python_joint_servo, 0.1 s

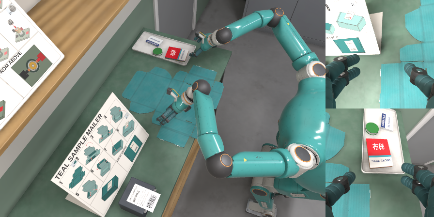R joints 139 71 -88 100 -112 84 -37, 673 -241 156, 64 -26 -72, -1 -94 33, 73, tips 0 -48 146, 12 42 147, -12 42 147. L joints 137 69 -81 101 -108 92 -36, 645 214 158, 57 25 -78, -1 -95 -30, 71, tips 0 48 146, 12 -40 147, -12 -40 147. Torso joints 302. Base. Camera 338 827 1199, 26 -51 -82, -91 -41 -4
right.servo_j([2.424, 1.243, -1.535, 1.743, -1.958, 1.472, -0.642])
right.gripper.move(0.073)
right.move_thumb(0.000, -0.048, 0.146)
right.move_index(0.012, 0.042, 0.147)
right.move_middle(-0.012, 0.042, 0.147)
left.servo_j([2.386, 1.198, -1.408, 1.757, -1.881, 1.608, -0.625])
left.gripper.move(0.071)
left.move_thumb(0.000, 0.048, 0.146)
left.move_index(0.012, -0.040, 0.147)
left.move_middle(-0.012, -0.040, 0.147)
torso.move(0.302)
base.move(0.000, 0.000, 0.000)

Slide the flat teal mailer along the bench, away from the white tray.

right.servo_j([2.424, 1.244, -1.535, 1.744, -1.958, 1.472, -0.642])
right.gripper.move(0.061)
right.move_thumb(0.000, -0.039, 0.146)
right.move_index(0.012, 0.038, 0.147)
right.move_middle(-0.012, 0.038, 0.147)
left.servo_j([2.351, 1.227, -1.430, 1.749, -1.999, 1.532, -0.662])
left.gripper.move(0.062)
left.move_thumb(0.000, 0.039, 0.146)
left.move_index(0.012, -0.038, 0.147)
left.move_middle(-0.012, -0.038, 0.147)
